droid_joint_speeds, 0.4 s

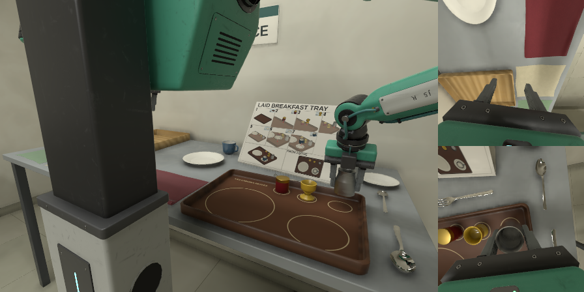R joints 24 77 -71 132 -148 61 -112, 352 -350 76, 26 -1 -97, -1 -100 1, 50. L joints 69 87 -86 136 -115 88 -54, 370 433 243, 6 25 -97, -96 26 0, 62. Torso joints 788. Base. Camera -328 -342 335, 84 49 -25, 50 -86 0

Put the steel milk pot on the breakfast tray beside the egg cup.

[-0.02, -0.02, -0.01, -0.03, -0.03, -0.02, 0.01, 0.58, 0.00, 0.00, 0.00, 0.00, 0.00, 0.00, 0.00, 0.43, 0.000, 0.000, 0.000, 0.000]
